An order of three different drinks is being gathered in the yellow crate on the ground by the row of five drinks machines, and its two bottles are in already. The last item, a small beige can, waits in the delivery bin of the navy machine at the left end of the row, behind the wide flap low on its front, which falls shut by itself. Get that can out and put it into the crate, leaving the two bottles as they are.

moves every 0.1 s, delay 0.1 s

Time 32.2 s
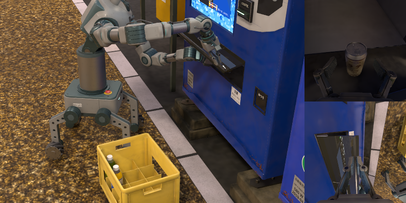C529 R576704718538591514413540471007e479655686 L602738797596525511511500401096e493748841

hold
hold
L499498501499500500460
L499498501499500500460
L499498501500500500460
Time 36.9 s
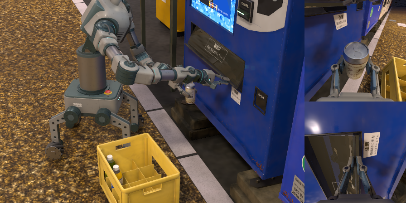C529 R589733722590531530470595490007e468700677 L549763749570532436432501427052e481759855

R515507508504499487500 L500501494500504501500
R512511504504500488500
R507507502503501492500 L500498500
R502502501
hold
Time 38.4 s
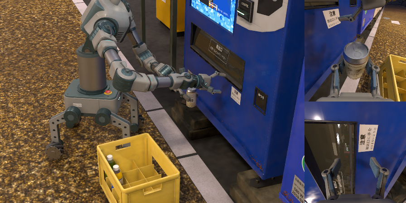C529 R584739727589529535475596484079e464703677 L550766744563534431426500433052e485757855

R482499508490496517500e517447501
R482499509490496517500e517449505
R482498509489496516500
R482499509489496516500e516466510
R483499510490496517500e515477510
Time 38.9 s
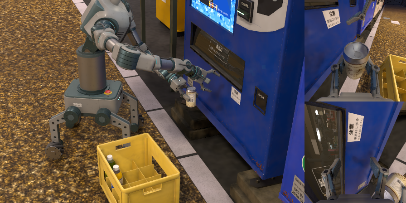C529 R575740731573560533450580466079e470677676 L550766744563534430426500433052e485757855

R482499511490495517500e514488509
R482499511490495517500e513493508
R482498510490496516500e515491510
R482499510490496516500e518487513
R483500510490496516500e520488515
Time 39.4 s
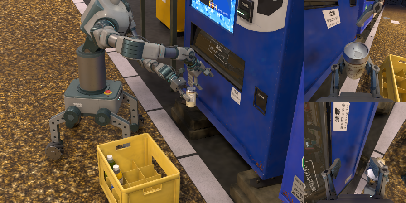C529 R566740735551582526434557451079e476669680 L550766744563535430426500433052e485757855

R483502509490496516500
R483503509490496516500
R482503509490496516500
R483503509490496516500
R484503508491496515500
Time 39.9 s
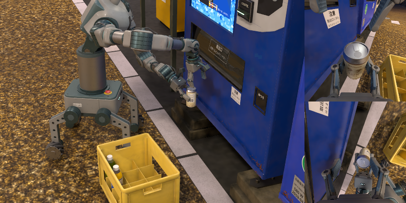C529 R556742740519598511425522437079e485663688 L550766744563535430426500433052e485757855

R487502506493497512500
R490501505495498508500
hold
R498498501
Re503500503
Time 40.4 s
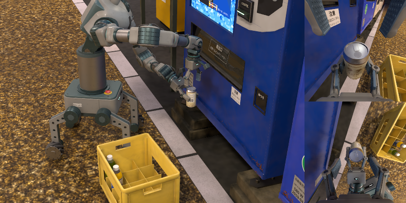C529 R550744743500600500426500432079e492661695 L550766744563535430426500433052e485757855

hold
hold
R498505501
R496513501500500500493
R496521501
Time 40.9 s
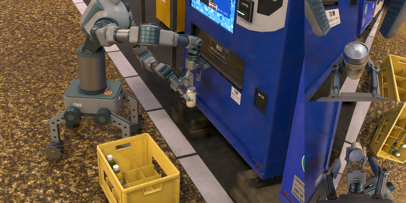C529 R550745743500600500426500432079e493661695 L550766744563534430426500433052e485757855

R497523502
R498519501e507509505
R498513501e506506505
R499505501e504506503
hold
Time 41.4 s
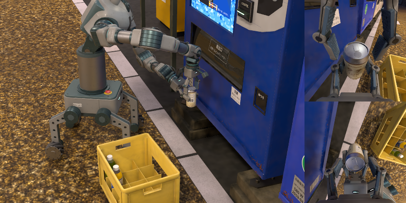C529 R549756743500600500426500432072e495666696 L550766744563535430426500433052e485757855

hold
R499498501500500500473
hold
hold
hold
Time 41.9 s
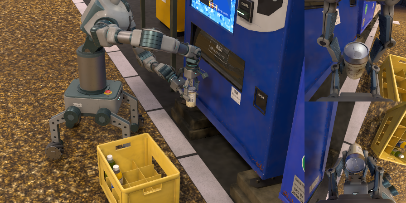C529 R549757743500600500426500432058e495666696 L550766744563535430426500433052e485757855

hold
hold
R499498500500500500492
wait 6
L499498501500500500520
hold
hold
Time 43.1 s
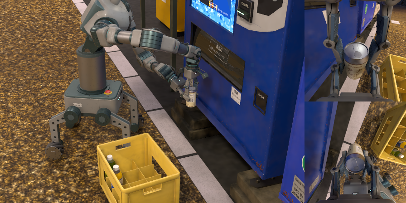C529 R549757743500600500426500432052e495666696 L550766744563535431426500433053e485757855

hold
hold
hold
L497497504500500500515
L492494509
L485490517
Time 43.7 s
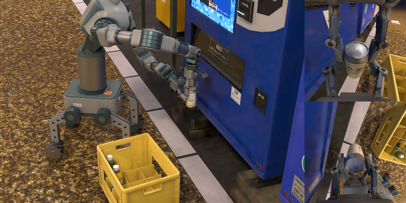C529 R549757743500600500426500432052e495666696 L549766745563535431426500433082e485757855

R497498499500501500500e500507498 L478486525
R490501495500503500500e493512490 L474484529
R480505488500506500500e486513483 L473484530
R471508481499509499500e479509479 L476485526
R462512475499512500500e470518472 L481489520
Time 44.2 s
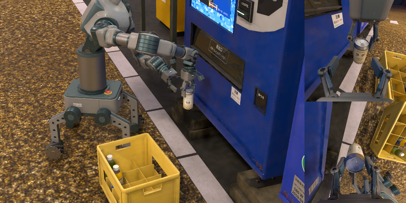C529 R543759739500600500422500437052e491669692 L537759759563535430426500433087e479761868

R458513472500513500500 L489491512
R456516471500513501500
R457514472500513500500e458517476
R456513472500513500500e454518478
R457514472500514501500e455514482
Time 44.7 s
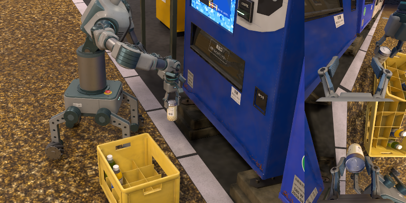C529 R522767725501600500410501456052e470678676 L533756763563535431426500433087e476762873

R457515472500514501500e451517485 L499499501
R457515471500513500500e449513488
R457514471500513500500
R458513472500513500500
R457514472499513501500
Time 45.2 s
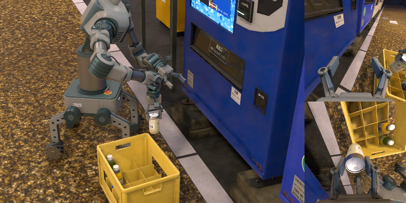C529 R498777709501600501402501481052e440685668 L533756763563535431426500433087e476762873

R457515472499513501500
R458515472500513500500
R463518476500513500500
R472524482499512500500e494497500
R483532489499511501500e516499496
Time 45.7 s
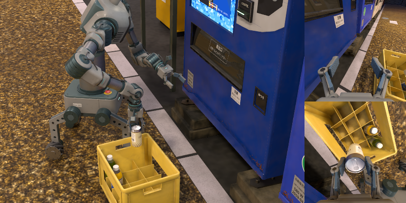C529 R474788693501600500400501508052e416685669 L533756763563535431426500433087e476762873

R492538496500510500500
R498542499500510500500
R500543501500510500500
R500541501500509500500e536524502
R499539501500508500500
